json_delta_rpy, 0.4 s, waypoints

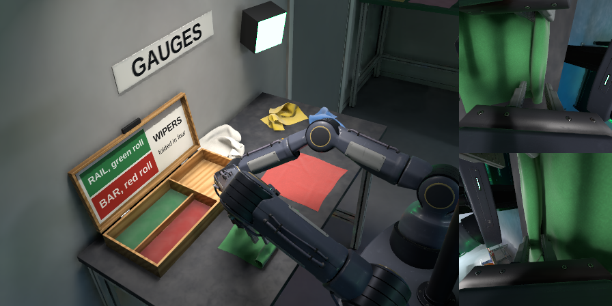R 456 -56 27, -78 -7 -62, 61 5 -79, 22. L 455 71 56, -45 -4 -89, -89 -8 45, 36. Base. Camera -66 760 1068, 53 -59 -62, -78 -63 -7

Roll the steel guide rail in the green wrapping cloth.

{"right": {"position": {"x": 0.0, "y": 0.0, "z": 0.8}, "rotation": {"roll": 0.1, "pitch": 0.1, "yaw": 0.0}, "grip": 0.14}, "left": {"position": {"x": -7.7, "y": -0.4, "z": 3.5}, "rotation": {"roll": 1.3, "pitch": -11.6, "yaw": -0.1}}}
